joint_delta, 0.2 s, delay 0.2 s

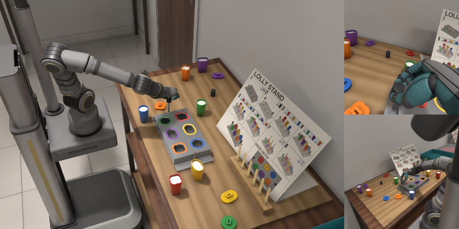R joints 143 21 113 127 30 34 -29, 418 -101 124, 14 49 -86, 96 -26 0, 14, tips 13 26 104, 20 52 105, 6 54 105. Torso joints 423. Base. Camera 49 -1163 1046, 25 70 -67, 94 -34 0

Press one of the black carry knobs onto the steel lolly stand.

R541487564509436476550486t501519493i499492498m499490496
